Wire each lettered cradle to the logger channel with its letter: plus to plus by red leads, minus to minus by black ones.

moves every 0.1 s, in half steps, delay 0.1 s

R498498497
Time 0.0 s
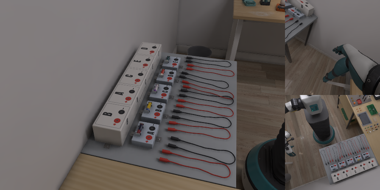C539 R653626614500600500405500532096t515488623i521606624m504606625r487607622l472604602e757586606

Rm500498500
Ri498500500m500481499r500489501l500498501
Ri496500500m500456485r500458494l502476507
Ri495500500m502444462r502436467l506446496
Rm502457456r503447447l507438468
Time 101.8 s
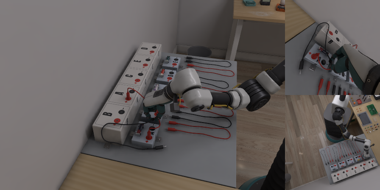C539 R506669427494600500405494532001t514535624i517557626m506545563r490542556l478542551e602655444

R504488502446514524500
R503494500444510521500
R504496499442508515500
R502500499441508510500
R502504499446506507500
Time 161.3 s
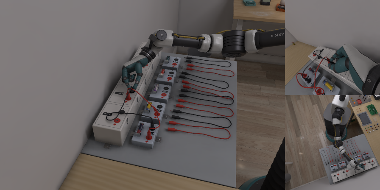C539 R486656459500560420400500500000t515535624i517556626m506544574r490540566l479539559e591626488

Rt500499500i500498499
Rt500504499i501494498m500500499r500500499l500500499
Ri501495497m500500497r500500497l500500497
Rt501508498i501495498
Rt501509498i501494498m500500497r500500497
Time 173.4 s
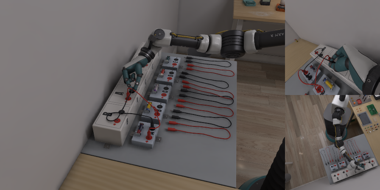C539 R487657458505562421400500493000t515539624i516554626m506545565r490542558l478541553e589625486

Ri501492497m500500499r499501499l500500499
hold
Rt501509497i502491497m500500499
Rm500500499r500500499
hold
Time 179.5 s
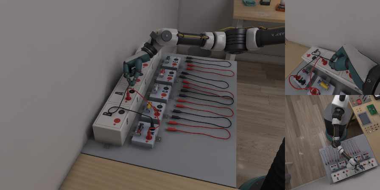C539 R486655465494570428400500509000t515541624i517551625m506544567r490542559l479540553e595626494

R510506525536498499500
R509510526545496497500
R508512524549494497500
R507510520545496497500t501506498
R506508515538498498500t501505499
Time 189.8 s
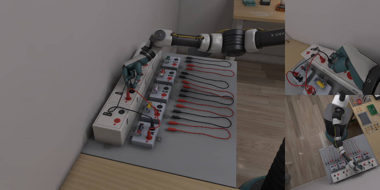C539 R485660466497566425400497502000t517536624i516557625m507545562r490543556l478542551e591625488

hold
R507502500502514503500t500524490i505475488
R512502499504526505500t500525489
R514502499504534505500t500526489i505474487
R512504496502536503500
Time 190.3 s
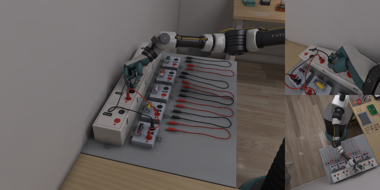C539 R486660467484567427402495516000t517536624i516557625m507545562r490543556l478542551e599628497

R511504495501538502500
R510502493498538501500
hold
R502502499500494500500
R498502501500472500500
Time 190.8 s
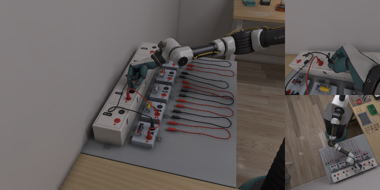C539 R486660466469567432407494536000t516536624i517556625m507545562r490543556l478542551e605631501

R497502502500462500500
R496502501502460499500
R496500501502460499500
R499500496500468500500
R501500494498482501500
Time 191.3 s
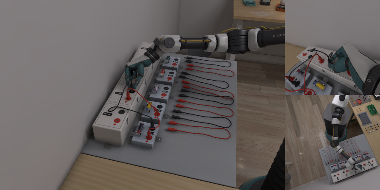C539 R485661466491567426400494507000t517536624i517556625m507545562r490543556l478542551e594627492

R505500496
hold
hold
hold
R504500499t500519493i503482492
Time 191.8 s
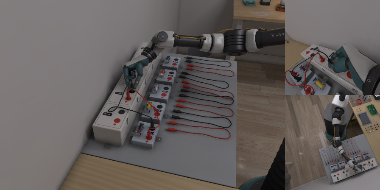C539 R485661466494566425400493502000t516536624i517556625m507545562r490543556l478542551e593626491

Rt500506498i501494498
R504498499t500499500i500501500
Rt500496500i499503500
R504494499t500495500i499505500m500500501
R503486498t499492500i498508500m500500502r500498504l500499501
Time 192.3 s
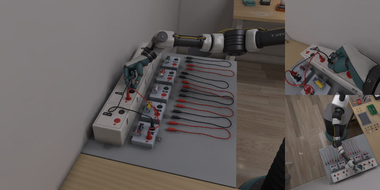C539 R485661466494566425400494502004t517533624i517559626m507545562r490543556l478542551e593626491

R504470495t499495500i499506500m500499507r500499504l501498505
R506460491m500499505r500498507l501497505
R505470494t499500500m499499507l501498506
Rm499501504r500500503l500500503
Rr500500502l500500503
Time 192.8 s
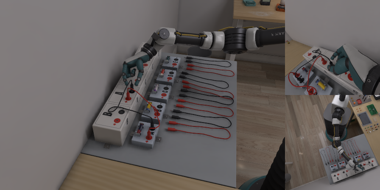C539 R485655465494566425400494502012t515527624i515566626m506544570r490540563l479539557e593625493

Rm500500502r500500502
Rm500500502
R506496498t500505500i500494500m500499503r500500502l500500501
hold
R507496500i500494500
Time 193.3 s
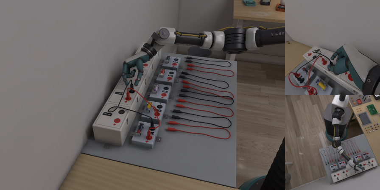C539 R486656465494566425400494502007t515531624i516562626m506544574r490541566l478539559e594625493

Rt500504500i501494500
R504496499t500504500i501494500
Rt500504500i501494500
Rt500504500i501494499
Rt500501500i500497499
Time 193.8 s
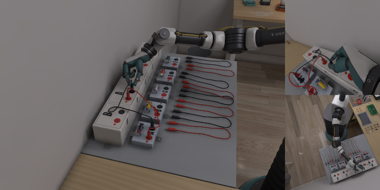C539 R486656465494566425400494502000t515535625i517555626m506544574r490541566l478539559e594625493

R504498499t500509497i501489496m500500498r500500498l500500499
R504502499t502518493i503482492m500500497r500500497l501500497
R504508499502504499500t502523490i504477489
R506514498502510499500t502525489i504474487m500500497r500500497
R507518500500518500500t501527488i502472485m500500497r500500497l501500498
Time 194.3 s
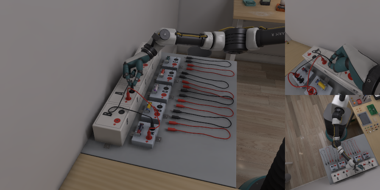C539 R486656465491566426400493507000t517538624i518553625m506544571r490541563l479539556e595626494

R507522500500524500500t501529487i504470484m500500497l500500498
R507526500502512499500m500500497r500500497l500500498
R501526502503488498500m500500497r500500497l500500498
R499526498502472496500
Rt501529486i505469483m500500497r500501497l500501498
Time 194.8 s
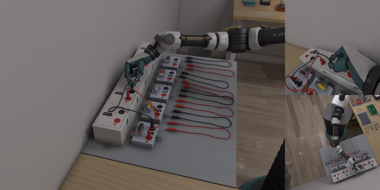C539 R485657466492566425400492504000t518538624i517553626m506544566r490540559l479539553e594626493

R505524494502490496500
Rm500500497
Rm500501498r499501499l500501499
hold
R506508498t501522490i504476488m500500501r500500501l500500501
R504498499t499506497i501494496m500498504r500498503
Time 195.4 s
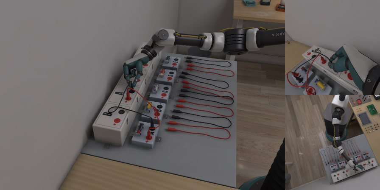C539 R485658465494566425400493502000t518538624i517554626m506545563r490542557l478541552e593626491

R505492506502500499500t498492500i499509499m500498507r500500505l500499505
R507490517t498489501i498513500m500500509r500499505l500499504
R509484533t497488501i497514500
R510476545t498493501i498508501r500500502l500500502
R509462550t500498500i500502500m500500502r500500502
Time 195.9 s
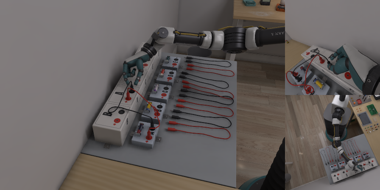C539 R486656470494567426400494502013t515527624i515566625m506544573r490540563l478540556e593623494

R509448550r500500502l501500502
R507458534i500499500r500500502
R506478515r500500502
Rl500500501
Rl500499501
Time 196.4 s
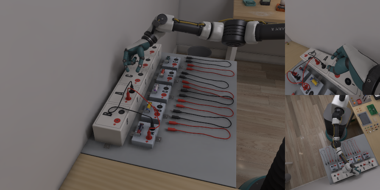C539 R486649479495567426400494502013t515527624i515567625m506543574r490540566l479540559e592618495

hold
hold
R506494498
R508494497
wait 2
R510494493509498499500t500504500i500496500
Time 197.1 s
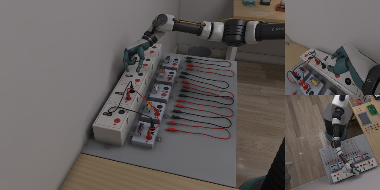C539 R487649479494567426400493502013t515527624i515567625m506543574r490540566l479539560e592618496

R514494485519494496500t500505500i500495500
R523494471535486494500t500505500i501495500
R532498459550482494500t500504500i501494500
R542504452556486496500t500504500i501495500
R550510449554490500500t499504500i500495500
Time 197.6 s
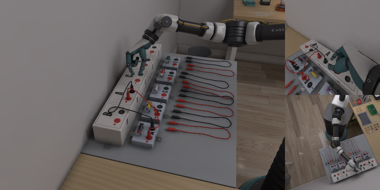C539 R494650471504590456401500489002t515534624i516559626m506543574r490540566l479539560e595620498

R557526446552494504500t499504500i500495500
R564546442549496507500t500505500i500495500
R564562442541498505500t500505500i500494500
R556572448530498503500t500505500
R543572457518500502500t500505500
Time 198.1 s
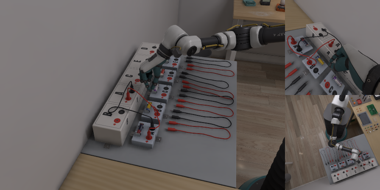C539 R508665459501600491401500487000t515540625i516553626m506543574r490540566l479539560e604631500

R529566465511502502500t500505498i501494498m500500499
R514550465508502501500t501511496i502487496m500500497r500500498l500501498
R501532460506500501500r500500497l501500497
R493516456506500501500t501504499i501494499m500500497l501501497
R491506453506498501500m500500497r500500497l501501498
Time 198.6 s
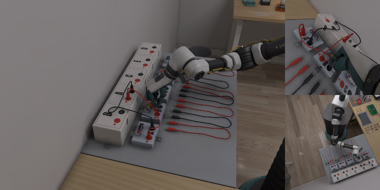C539 R509676449501600497401500488000t515540625i517551625m506543571r490540563l479539557e606647486

R491498453t501510497i502489496m500500497r500500497l500501498
R490496455503496500500t502518493i503483493m500500497l500500498
R495490462506494501500t502520493i503482492m500500497r500500497l500500498
R502482472508490501500t502521493i503482492m500500497l500501498
R514470482515480504500m500500497r500501497l500501498
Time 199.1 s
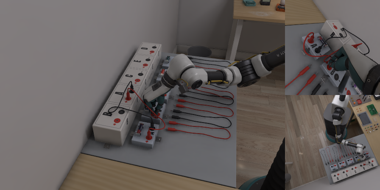C539 R508674440500600502402500482000t514541625i518549625m506544566r490540559l479541554e603652471

R529456496525468507500m500500497l500501498
R534452503526464509500t503520492m500501498r500501498l500501498
R527462503522472506500m500501498
R517480500514484505500r499501499
Rm500501499r499501499
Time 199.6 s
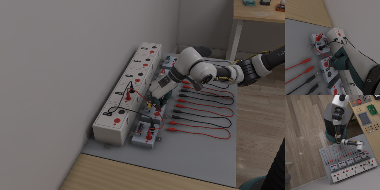C539 R513666441492598519408500460000t513541625i518550625m506545563r490541557l478542551e604652474

hold
Rr500501499
Rr500501499
hold
hold
R500496500
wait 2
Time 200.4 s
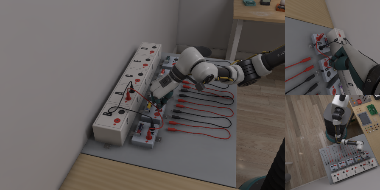C539 R513666441492598519408500460000t513541625i518550625m506545563r490543556l478542551e604652474

R503496500
hold
hold
hold
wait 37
R508496497504494502500t503516494i502485494m500500501r500500501
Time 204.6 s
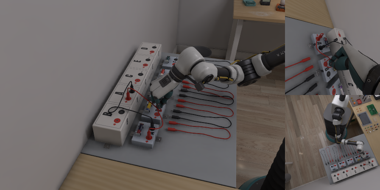C539 R513666441492598519408500460000t513541625i518550625m506545563r490543556l478542551e604652474

R513494493512488506500t502503497i500499498m500499505r500500503l501498503
R522494486521476512500t502490499i498512500m500499508r500498508l500499505
R530496481529466516500t501486500i497516500m500500507r500498505l501498507
R534500475531460519500m500500506r500499503
R533506474528458522500m500500502r500500502l501499503
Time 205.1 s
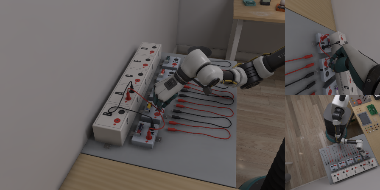C539 R517666438475591533420500440009t515530624i515564625m506545571r490541562l479540558e609657472

R532512472524454522500m500500502r500500502
R531516471521452522500i500501500m500500501r500500502l500500501
R532520472515450521500r500500502
R529526475511450519500m500499501
R526532479508448519500
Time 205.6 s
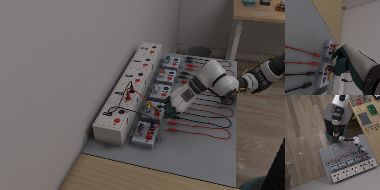C539 R524671431444577530453500412013t515527625i515566625m506544573r490541565l479539559e622661478

R523534481506450515500
R518530487504460512500
R511520492500474507500
R505508496500488503500
hold
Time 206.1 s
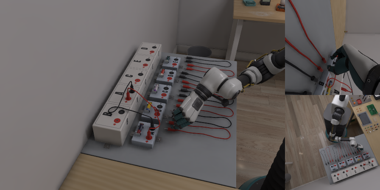C539 R527677427430571514481500402013t515527625i515566625m506544574r490541566l479539559e627658489

hold
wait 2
R500498497
hold
R500498497
R502498499500498500500
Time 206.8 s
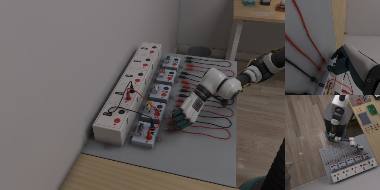C539 R527678427431571514481500402013t515527625i515566625m506544574r490541566l479539559e627658489

R502498499
hold
hold
R500496497
R501496494 B499499501
R501496494500502500500 B498497501
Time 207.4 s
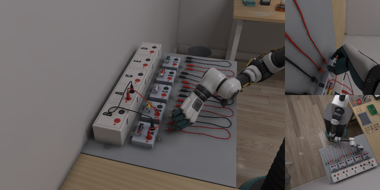C539 R526678427431571513482500402013t515527625i515566625m506544574r490541566l479539559e626658489

R501496494 B497496502
R501498494 B496495502
R501498492 B495494503
R502496489500502500500 B495493503
R501494487 B494493504
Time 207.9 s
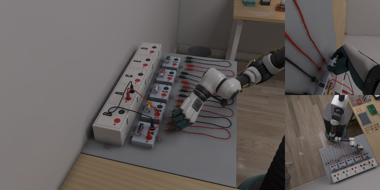C539 R526678427431571513481500402013t515527625i515566625m506544574r490541566l479539559e626660488

R501496484 B493492504
R500498483500502500500 B492491505
R500496483 B492490505
R499496486500502500500 B492489505
R500498483501502502500 B492489505
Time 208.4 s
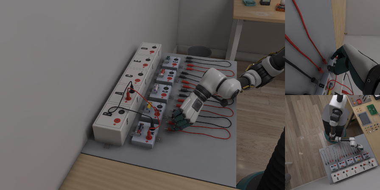C539 R526678427431571513481500402013t515527625i515566625m506544574r490541566l479539559e626664486

R499498481501502502500 B491488506
R500496480500504500500 B490488506
R500494480 B490488506
R500496480500502500500 B490487507
R499498478500502500500 B490487507
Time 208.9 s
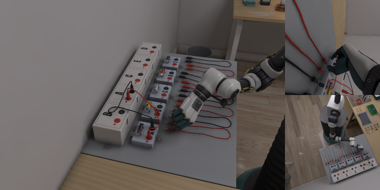C539 R526678427431571513481500402013t515527625i515566625m506544574r490541566l479539559e626667484

R499498478500504500500 B489487507
R499496478 B489487506
R502494479500502500500 B490486506
R500496480500502500500 B490487506
R499498481500504500500 B490487507
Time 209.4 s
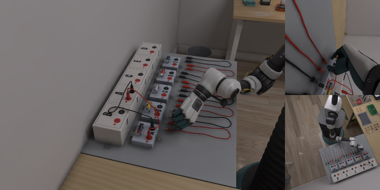C539 R526678427431571513481500402013t515527625i515566625m506544574r490541566l479539559e626669482

R500496480 B490488507
R500496480 B490488506
R499496481501502502500 B491488505
R500496483 B492489505
R501498484500502500500 B492490505
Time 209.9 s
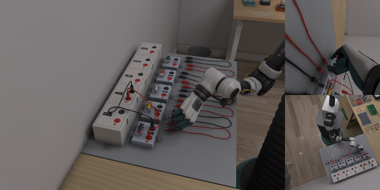C539 R526678427430571513482500402013t515527625i515566625m506544574r490541566l479539559e626670481

R501498484500502500500 B492491505
R501496484500502500500 B493491505
R501496487500502500500 B494492504
R502496489 B494493503
R500496490500502500500 B495494503
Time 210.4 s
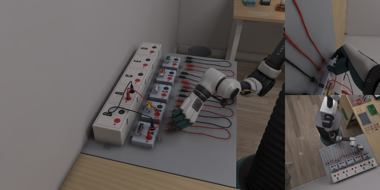C539 R526678427431571513482500402013t515527625i515566625m506544574r490541566l479539559e626670481

R501496492 B496494503
R501496492 B497495502
B497497502
R502496496
B499499500
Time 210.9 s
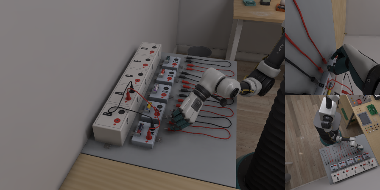C539 R526678427431571513482500402013t515527625i515566625m506544574r490541566l479539559e626670481

hold
hold
R501498502
hold
hold
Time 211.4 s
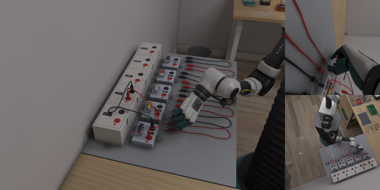C539 R526678427431571513482500402013t515527625i515566625m506544574r490541566l479539559e625670481

R503498500
R502508499
R499518498
R499522498501502502500
R499520498
R502518499
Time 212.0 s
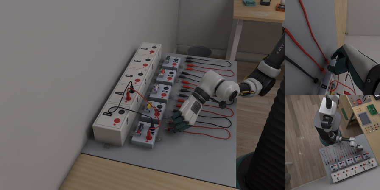C539 R525683427431571514481501402013t515527625i515566625m506544574r490541566l479539559e627670481

R502514499498500501500
R503508500
hold
hold
hold
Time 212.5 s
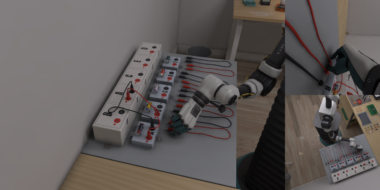C539 R525685427430570513481500402012t514527624i515566625m506544574r490541566l479539559e628671482

Rt501506500i500495500
R502502499
Ri501494500
R503504500t501505500i501493500
Rt501505500i501493500
Rt501505500i501492500
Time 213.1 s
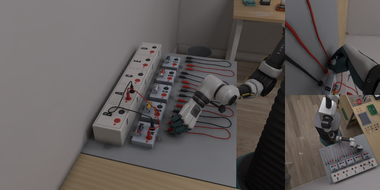C539 R525684427430570513481499402003t515535625i515562627m506544574r490541566l479539559e628671482

Rt500505500i501490499
Rt500501500
Rt501507497i502488496
Rt502514494i503482493m500500497r500500497l500500497
Rt503519492i504479491l501500497
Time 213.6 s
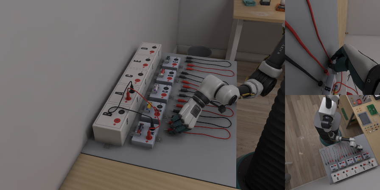C539 R525684427430570513481499402000t515536624i515559627m506544573r490541565l479539559e628671482

Rm500500497r500500497
Rt502517494i504479492m500500497r500500497l501501498
Rm500500497l501500498
Rm500500497r500500497l500500498
Rm500500497r500500497l500500498
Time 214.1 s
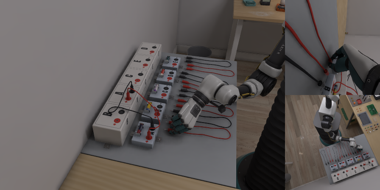C539 R525684427429570513481499402000t515538624i517559627m506544568r490541561l479540555e627671482

hold
R506502501m500500497r500501497l500501498
R506494501
R502478503495500494500m500500497l500501498
R497456507485500489500
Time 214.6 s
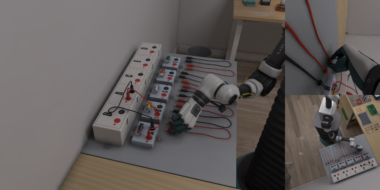C539 R525682427432572511481497402000t515537624i518559627m506544564r490541557l478541552e627670482

R492440513469502485500t502512496i500484494m500501498r499501499l500501499
R491442519456504477500t502508498i499489496
R488450521447508471500m500501500r500502499
R486458522445512471500t502510497r500501500
R488468521445516471500
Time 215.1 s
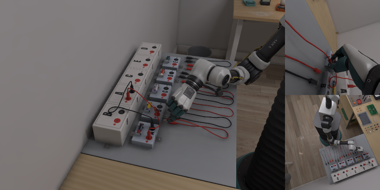C539 R523671431447583486472467410001t516535625i516558626m507545563r490543556l478542551e615665502

R488472521445518471500t501510497i502491497
R488478521447520471500
R488484521449524470500t500510497
R490488520451528469500
R488490518453532469500
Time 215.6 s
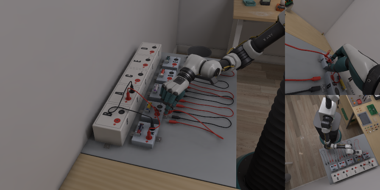C539 R520666435463581455444442441001t516536625i516558626m507545563r490543556l478542551e613659518

R488492518456534470500
R490492517458536469500
R491494519461538466500
R490492517464542467500t501511497i501489497
R492492516468544466500t501510497i501490497
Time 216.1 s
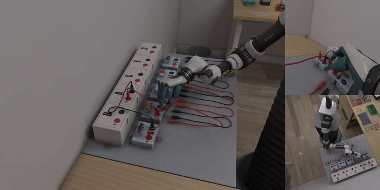C539 R517665439467572438415449485001t516536625i516559626m507545563r490543556l478542551e617661518

R491492514470546465500t501512496i501488496
R491490514472546464500t501510497i501490497
R491490514476548463500t501512496i502488496
R491494514480548462500t501513496i502487496
R491498514483548463500t501515495i502485495
